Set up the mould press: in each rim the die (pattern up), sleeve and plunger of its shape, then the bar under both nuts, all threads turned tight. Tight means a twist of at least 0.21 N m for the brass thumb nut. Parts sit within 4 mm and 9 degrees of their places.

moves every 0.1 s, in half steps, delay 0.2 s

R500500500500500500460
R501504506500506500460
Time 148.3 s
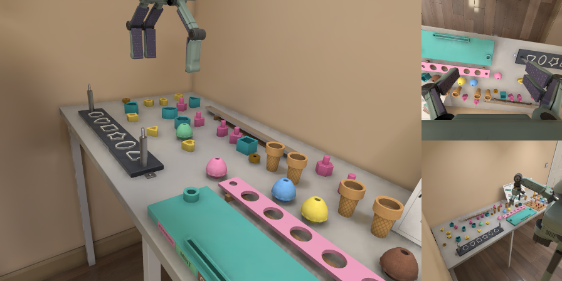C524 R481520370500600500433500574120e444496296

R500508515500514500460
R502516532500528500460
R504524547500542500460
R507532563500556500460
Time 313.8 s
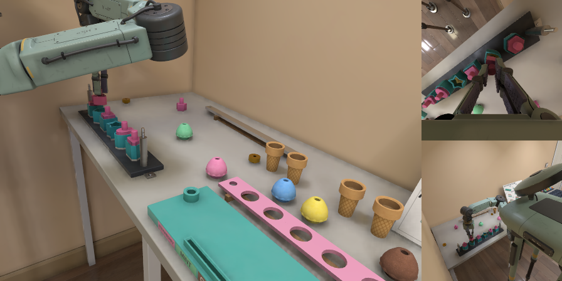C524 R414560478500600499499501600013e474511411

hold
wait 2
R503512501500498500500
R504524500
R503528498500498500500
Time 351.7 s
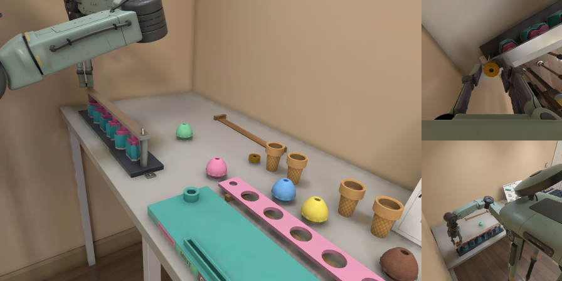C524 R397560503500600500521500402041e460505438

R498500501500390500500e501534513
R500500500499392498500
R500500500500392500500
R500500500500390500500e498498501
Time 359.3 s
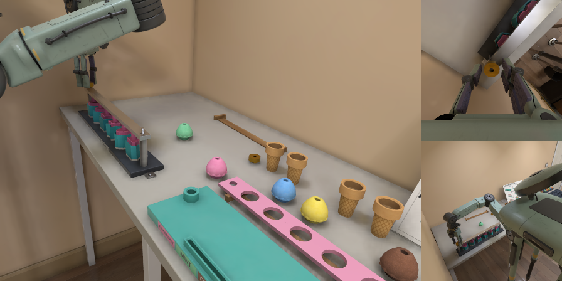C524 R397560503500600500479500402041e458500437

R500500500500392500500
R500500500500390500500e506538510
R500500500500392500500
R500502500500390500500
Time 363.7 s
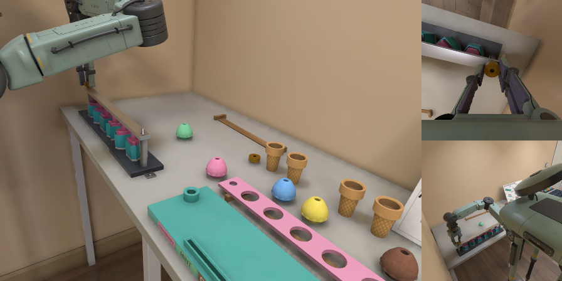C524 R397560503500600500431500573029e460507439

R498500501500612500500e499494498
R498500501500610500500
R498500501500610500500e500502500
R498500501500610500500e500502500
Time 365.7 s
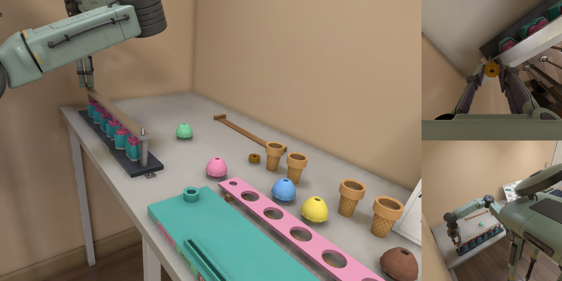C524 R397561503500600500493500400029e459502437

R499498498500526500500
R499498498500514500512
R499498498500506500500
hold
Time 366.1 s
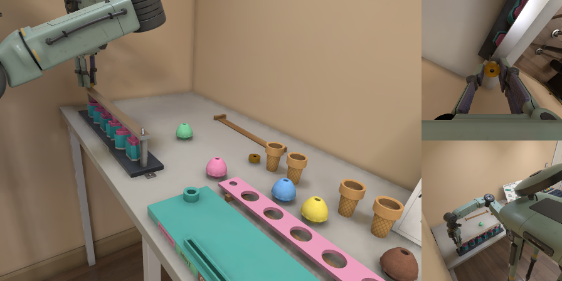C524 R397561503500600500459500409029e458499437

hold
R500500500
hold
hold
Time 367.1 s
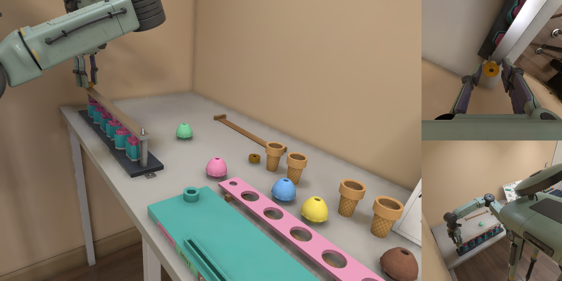C524 R397560503500600500463500407041e458499437

R500500500500408500500
R498500501500396500500
R498500501500392500500
R500500500500388500500
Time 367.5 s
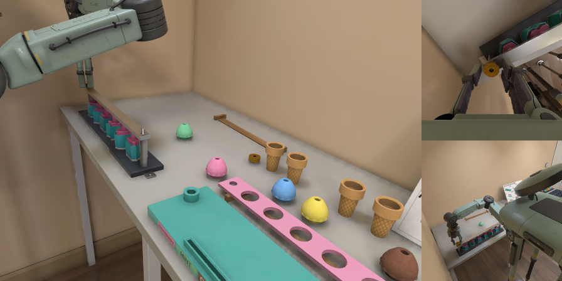C524 R397560503500600500519500402041e460504438

R502500499500388500500e504534510
R500500500500388500500
R500502500500390500500
R500500500500390500500
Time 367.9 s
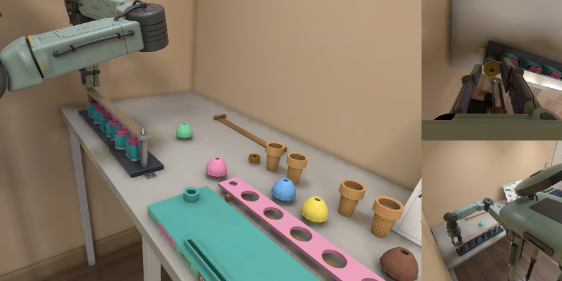C524 R397560503500600500584500446041e461511440

R500500500500390500500e498496501
R500500500500388500500
R500500500500390500500
R500502500500390500500e499494498
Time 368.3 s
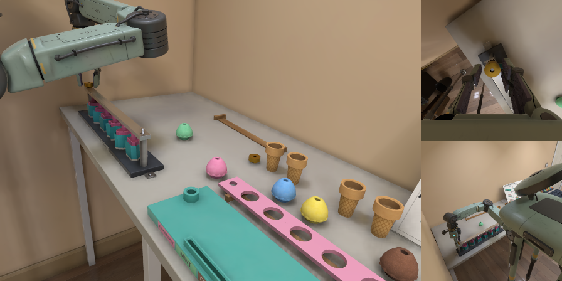C524 R397560503500600500598500522041e461514441

R500500500502390499500
R500498500500388500500
R500500500500390500500e498498501
R501502502500392500500e498482497
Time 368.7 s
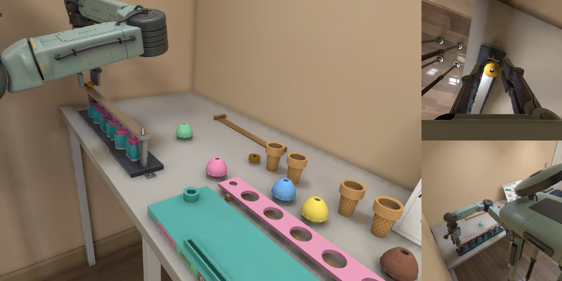C524 R397560503500600500551500586041e461514441

R499498498500388500500
R499500498500390500500
R500502500500392500500e498498501
R501500502500392500500
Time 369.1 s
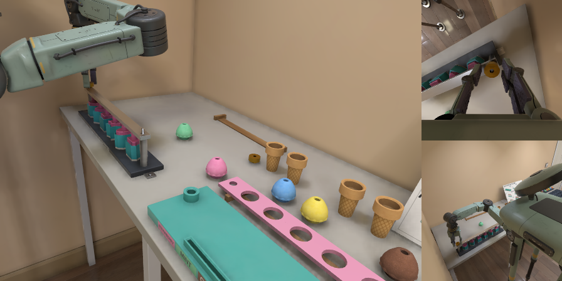C524 R397560503500600500475500597041e461513441

R500498500500390500500
R500500500500392500500e498498501
R500500500500402500500e500480493
R500498500500414500500
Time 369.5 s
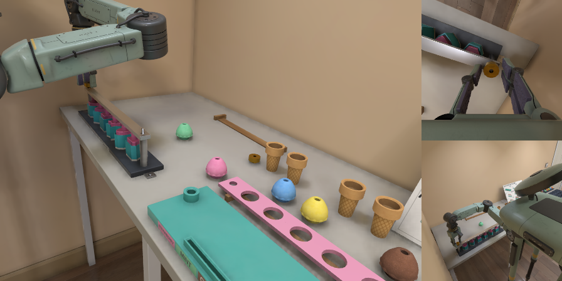C524 R397561503500600500413500549041e461515441

R500500500500434500500
R500502500500456500500
R500502500500476500500
R500500500500486500460
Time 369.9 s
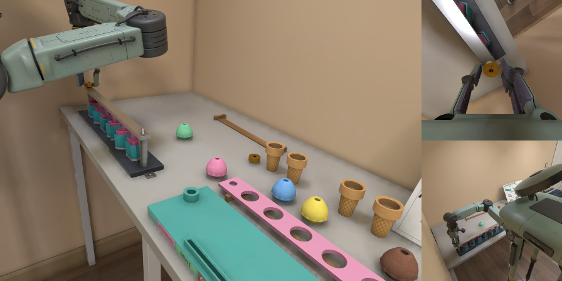C524 R397560503500600500400500496041e461514441

hold
hold
hold
hold
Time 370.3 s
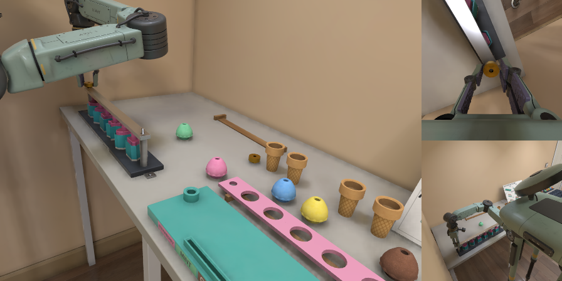C524 R397561503500600500401500487031e461515441

R499500498500514500500
R499500498500532500500
R499500498500556500500
R499500498500576500500
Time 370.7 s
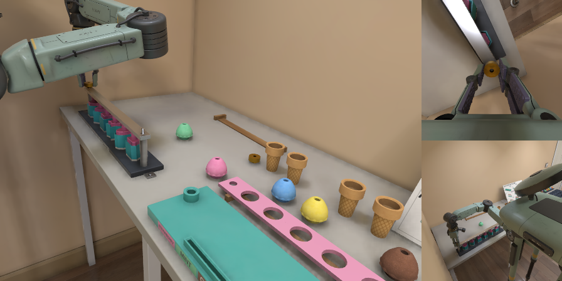C524 R397561503500600500400500493029e461515441

R499500498500594500500
R499500498500604500500
R499500498500612500500
R499500498500612500500
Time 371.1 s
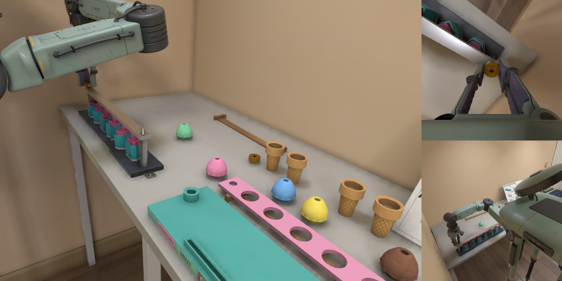C524 R397561503500600500413500548029e460511440

R499500498500614500500
R499498498500612500500
R497498499500610500500
R497498499500610500500e497492499
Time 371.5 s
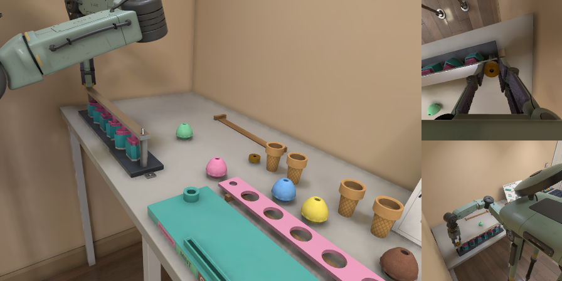C524 R397561503500600500474500597029e460505438

R499498498500612500500
R499498498500612500500e502510503
R499498498500610500500e501506502
R497498499500608500500e498496501
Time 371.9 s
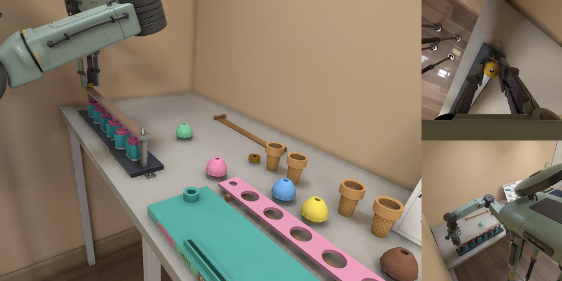C524 R397561503500600500551500586029e459501437

R497498499500610500500e501504502
R497498499500610500500
R499498498500612500500e499496498
R499498498500612500500e500502500
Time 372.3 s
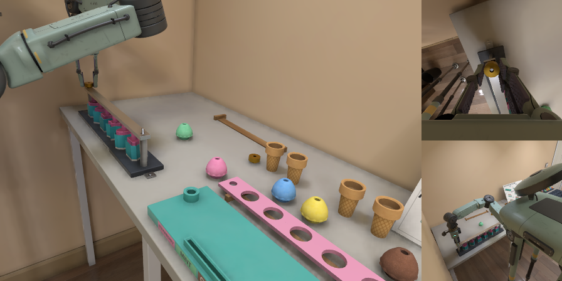C524 R397561503500600500597500524029e459502437

R497498499500610500500
R497498499500610500500e499502503
R497498499500610500500e501502502
R497498499500610500500e501504502
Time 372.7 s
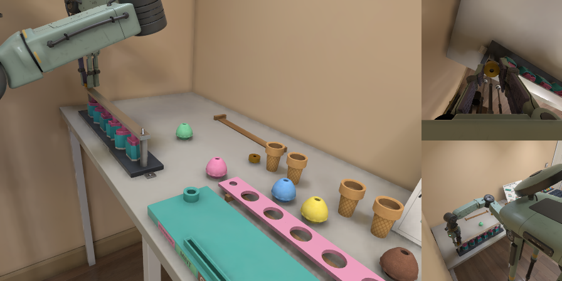C524 R397561503500600500585500447029e459501437

R499498498500610500500e501506502
R499498498500608500500
R499498498500600500500
R497498499500588500500
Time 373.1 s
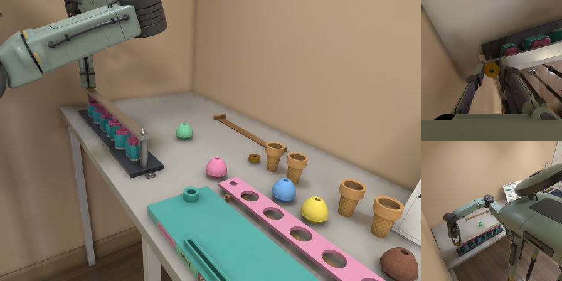C524 R397561503500600500522500402029e459502437

R497498499500564500500
R499498498500544500500
R499498498500526500500
R499498498500514500512
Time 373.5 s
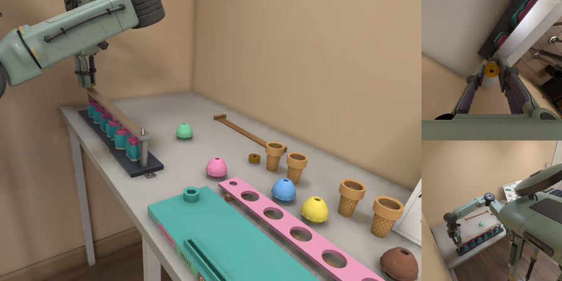C524 R397561503500600500466500406029e458497436

hold
R499498498500502500500
hold
R501500502
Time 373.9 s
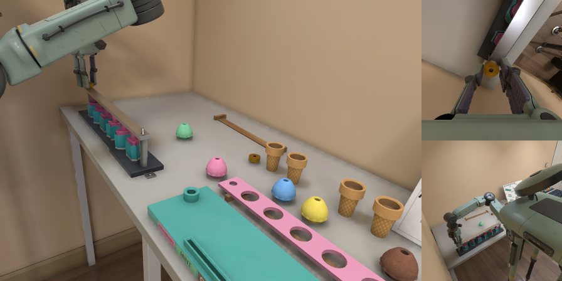C524 R397561503500600500457500410036e457496436

hold
hold
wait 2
R500500500500484500500
R500502500500466500500e507516503
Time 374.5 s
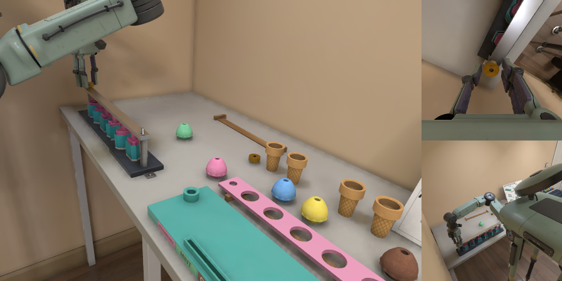C524 R397561503500600500457500410041e457496436

R500502500500442500500
R500502500500424500500
R500500500500406500500
R500500500500396500500e509538511
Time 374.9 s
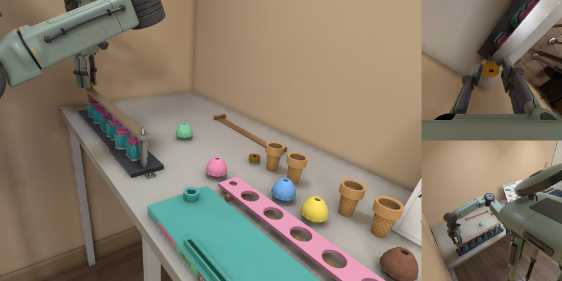C524 R397561503500600500479500402041e458498436

R498500501500390500500
R500500500500390500500
R500500500500388500500
R500500500500388500500
